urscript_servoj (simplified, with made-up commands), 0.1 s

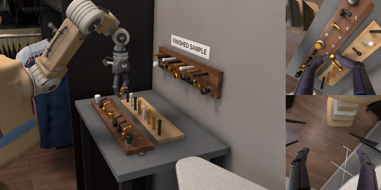R joints 161 5 -117 89 -77 67 75, 324 -123 1105, 0 0 -100, 0 100 0, 126, tips 0 -74 146, 0 74 147. L joints 145 5 82 118 63 45 52, 176 544 986, 1 -2 -100, -18 98 -2, 10, tips 0 12 144, 0 -14 145. Torso joints 382. Base. Camera 919 -323 1423, -55 75 -36, 81 59 1
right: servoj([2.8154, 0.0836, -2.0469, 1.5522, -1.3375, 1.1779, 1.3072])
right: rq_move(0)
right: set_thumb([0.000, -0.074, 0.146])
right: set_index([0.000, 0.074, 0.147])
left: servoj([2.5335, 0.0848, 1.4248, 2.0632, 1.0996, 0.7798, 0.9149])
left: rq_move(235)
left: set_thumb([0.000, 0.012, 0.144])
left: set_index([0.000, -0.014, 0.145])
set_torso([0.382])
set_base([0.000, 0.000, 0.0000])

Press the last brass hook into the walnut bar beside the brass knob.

left: servoj([2.4813, 0.0552, 1.3285, 2.2573, 1.0648, 0.7355, 0.7100])
left: rq_move(255)
left: set_thumb([0.000, -0.024, 0.119])
left: set_index([0.000, 0.037, 0.100])
set_base([0.000, 0.000, -0.0004])
